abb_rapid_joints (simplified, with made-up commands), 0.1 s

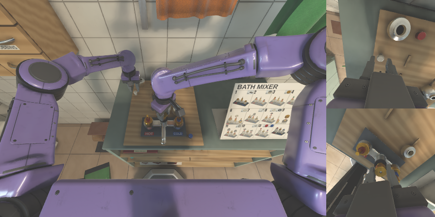R joints 127 14 59 111 -40 -73 49, 394 -2 150, 0 0 -100, 77 -64 0, 33. L joints 106 17 43 62 -31 -75 51, 628 177 62, 0 0 -100, 1 -100 0, 34. Torso joints 687. Base. Head 0 57. Camera 120 0 629, 54 0 -84, 0 -100 0
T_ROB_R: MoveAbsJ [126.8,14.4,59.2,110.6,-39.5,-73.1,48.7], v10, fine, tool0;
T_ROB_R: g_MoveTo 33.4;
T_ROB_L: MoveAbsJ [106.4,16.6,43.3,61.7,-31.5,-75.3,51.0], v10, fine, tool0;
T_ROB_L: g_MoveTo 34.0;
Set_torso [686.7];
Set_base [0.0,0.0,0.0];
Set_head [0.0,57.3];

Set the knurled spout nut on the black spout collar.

T_ROB_R: MoveAbsJ [126.2,14.3,59.0,110.6,-40.3,-72.7,48.9], v30, fine, tool0;
T_ROB_R: g_MoveTo 20.0;
Set_base [0.1,0.0,0.0];
